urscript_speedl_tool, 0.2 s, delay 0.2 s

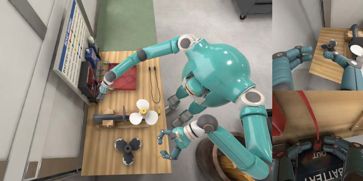R -296 1024 415, -50 84 -20, 7 -19 -98, 27, tips 0 -23 129, 12 23 131, -12 20 130. L 99 707 26, -69 63 -34, -24 25 94, 25, tips 0 22 129, 12 -21 130, -12 -21 130. Base. Camera 1063, -1 92 40, 100 1 0

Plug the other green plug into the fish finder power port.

speedl(in_tool([0.054, -0.009, -0.113, 0.00, 0.00, 0.00]), a=5) # right
rq_move(199) # right
set_thumb([0.000, 0.000, 0.000]) # right
set_index([0.000, 0.000, 0.000]) # right
set_middle([0.000, 0.000, 0.000]) # right
speedl(in_tool([0.000, 0.000, 0.000, 0.00, 0.00, 0.00]), a=5) # left
rq_move(203) # left
set_thumb([0.000, 0.000, 0.000]) # left
set_index([0.000, 0.000, 0.000]) # left
set_middle([0.000, 0.000, 0.000]) # left
set_base([0.000, 0.000, 0.00])
